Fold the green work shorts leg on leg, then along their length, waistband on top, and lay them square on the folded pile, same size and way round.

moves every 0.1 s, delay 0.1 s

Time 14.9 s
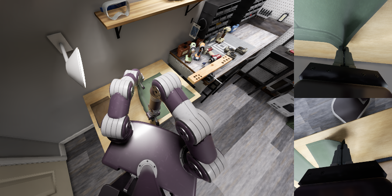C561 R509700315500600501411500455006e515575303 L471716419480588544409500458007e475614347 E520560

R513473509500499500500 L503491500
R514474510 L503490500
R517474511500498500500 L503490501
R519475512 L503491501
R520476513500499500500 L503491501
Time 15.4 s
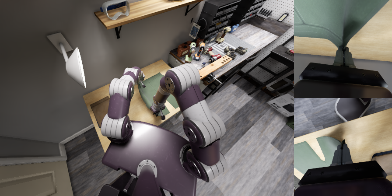C561 R517686321499600500412500452006e525563300 L473712420480588544409500458007e476610347 E520560

R521477514500499500500 L504491501
R521478514500498499500 L504492501
R520480514 L503493501
R520482513500499500500 L503494501
R518484512500499500500 L503494500
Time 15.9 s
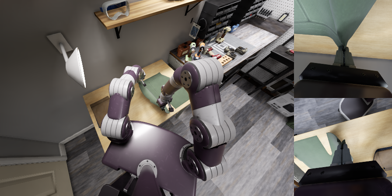C561 R528675329500600500413500450006e536555297 L474708421480588544409500458007e477608348 E520560

R515487509 L503495500
R509492505
R504497501 L500498499
hold
hold
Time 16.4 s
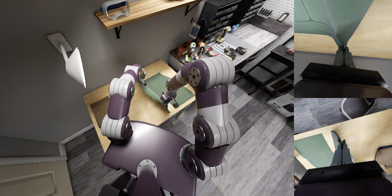C561 R533670333500600500413500450006e541553296 L475707422480588543409500458007e477607348 E520560

hold
hold
R501498498
R501498497
hold
hold
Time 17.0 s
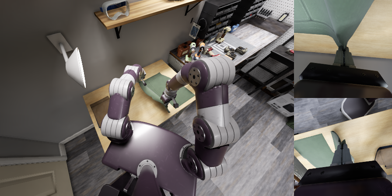C561 R533670332500600500413500450006e541553296 L475707422480588543409500458007e477606348 E520560

hold
hold
hold
hold
hold
B503498499
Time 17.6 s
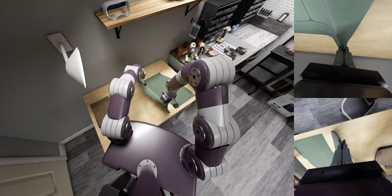C561 R533670332500600500413500450006e541553296 L475707422480588543409500458007e477606348 E520560

B510493499
B521485500
B531477500
B540470500
B546466500
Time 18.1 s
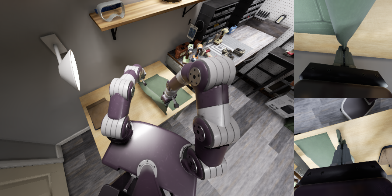C561 R535670333500600500413500450006e540553296 L477706422481588544409501458007e477607347 E520560

B549464500
B549463500
B547465500
B542469500
B535475500
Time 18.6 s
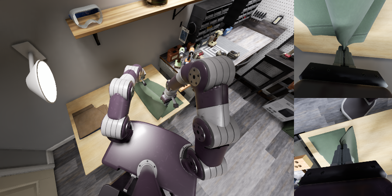C561 R533670332500600500413500450006e538553294 L475707421480588543409500458007e474607346 E520560

B525481500
B514489500
hold
hold
L498499498
